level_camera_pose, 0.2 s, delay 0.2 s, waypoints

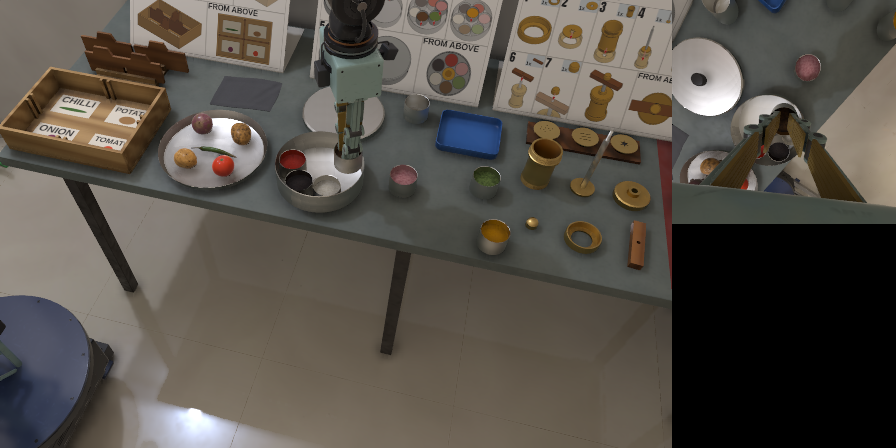R 31 834 825, 1 100 0, 26 0 -96, 31. Base. Camera 955, 1 80 60, 100 -1 0
R508709456501600500526500404031 B500500500

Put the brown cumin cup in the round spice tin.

R508719456501600500526500404029
